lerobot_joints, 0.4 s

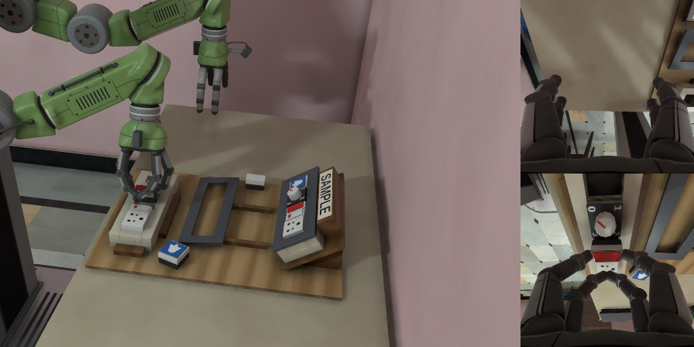R joints -26 -42 83 71 87 165 123, 371 -134 94, 0 -31 -95, 100 -1 0, 38, tips 18 -27 146, 18 27 146, -18 4 146, -18 -6 146. L joints 3 -29 93 52 111 159 -163, 454 220 150, 0 0 -100, 0 -100 0, 126, tips 18 74 147, 18 -74 147, -18 -74 147, -18 74 147. Torso joints 678. Base. Camera 677 -1062 805, -6 82 -56, 99 11 6
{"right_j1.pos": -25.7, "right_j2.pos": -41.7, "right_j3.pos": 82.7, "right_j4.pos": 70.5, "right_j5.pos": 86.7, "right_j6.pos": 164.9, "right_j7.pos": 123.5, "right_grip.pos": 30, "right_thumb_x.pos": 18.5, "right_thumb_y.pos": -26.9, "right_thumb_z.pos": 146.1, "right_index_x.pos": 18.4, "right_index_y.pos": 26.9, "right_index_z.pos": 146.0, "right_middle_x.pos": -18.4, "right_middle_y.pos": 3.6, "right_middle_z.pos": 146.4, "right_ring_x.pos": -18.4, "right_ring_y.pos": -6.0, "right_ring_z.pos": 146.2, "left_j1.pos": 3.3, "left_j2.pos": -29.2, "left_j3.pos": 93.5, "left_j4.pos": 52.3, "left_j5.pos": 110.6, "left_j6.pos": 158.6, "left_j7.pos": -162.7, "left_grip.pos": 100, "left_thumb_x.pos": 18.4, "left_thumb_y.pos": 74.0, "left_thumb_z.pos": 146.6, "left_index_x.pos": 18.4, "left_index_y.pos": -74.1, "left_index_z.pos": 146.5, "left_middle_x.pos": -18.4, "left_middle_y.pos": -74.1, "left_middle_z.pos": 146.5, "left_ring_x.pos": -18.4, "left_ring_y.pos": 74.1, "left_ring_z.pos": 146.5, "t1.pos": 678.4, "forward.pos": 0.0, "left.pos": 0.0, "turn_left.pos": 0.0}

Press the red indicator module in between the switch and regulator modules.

{"right_j1.pos": -25.7, "right_j2.pos": -41.4, "right_j3.pos": 80.3, "right_j4.pos": 70.5, "right_j5.pos": 93.6, "right_j6.pos": 157.8, "right_j7.pos": 130.8, "right_grip.pos": 18, "right_thumb_x.pos": 18.5, "right_thumb_y.pos": -4.7, "right_thumb_z.pos": 138.4, "right_index_x.pos": 18.4, "right_index_y.pos": -5.4, "right_index_z.pos": 133.3, "right_middle_x.pos": -18.4, "right_middle_y.pos": -27.2, "right_middle_z.pos": 126.0, "right_ring_x.pos": -18.4, "right_ring_y.pos": 24.9, "right_ring_z.pos": 126.5, "left_j1.pos": 3.3, "left_j2.pos": -29.2, "left_j3.pos": 93.7, "left_j4.pos": 52.1, "left_j5.pos": 110.5, "left_j6.pos": 158.7, "left_j7.pos": -162.8, "left_grip.pos": 100, "left_thumb_x.pos": 18.4, "left_thumb_y.pos": 74.0, "left_thumb_z.pos": 146.6, "left_index_x.pos": 18.4, "left_index_y.pos": -74.1, "left_index_z.pos": 146.5, "left_middle_x.pos": -18.4, "left_middle_y.pos": -74.1, "left_middle_z.pos": 146.5, "left_ring_x.pos": -18.4, "left_ring_y.pos": 74.1, "left_ring_z.pos": 146.5, "t1.pos": 677.6, "forward.pos": 0.0, "left.pos": -0.1, "turn_left.pos": 0.0}
